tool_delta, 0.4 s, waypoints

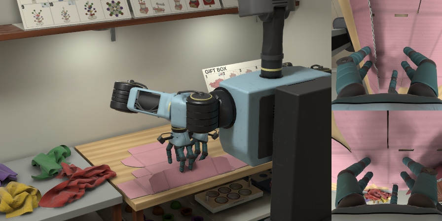R 72 802 1757, -37 91 -20, 48 0 -88, 66, tips 18 -41 131, 19 41 131, -19 41 131, -19 -41 131. L 29 776 1655, -1 100 -1, -49 0 87, 68, tips 19 43 131, 19 -42 131, -19 -43 131, -19 43 131. Base. Camera 827, -1 32 95, 100 3 0

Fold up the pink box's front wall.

R504501508499499499501t500501500i500500500m500500500r500500500 L503498500498500500493t500501500i500508500m500502500r500500500 B501500500
